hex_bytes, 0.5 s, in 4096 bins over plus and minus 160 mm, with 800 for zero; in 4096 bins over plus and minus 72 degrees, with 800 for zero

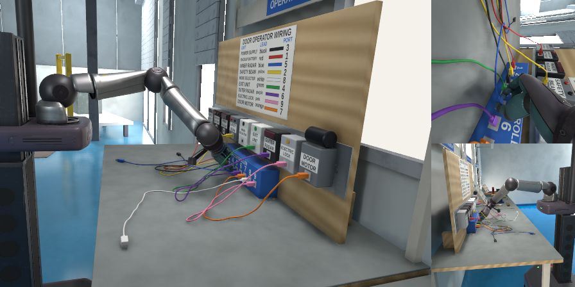R 79 344 1171, 68 69 22, -32 1 95, 2, tips 18 35 123, 16 59 125, 7 45 63, -10 43 56, -22 42 51. Base. Camera 392, 1 21 98, 100 -6 0

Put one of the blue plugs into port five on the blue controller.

7F57F7801800800800FFF8008008008008008008017FF7F08017FF7F2800800800800800800
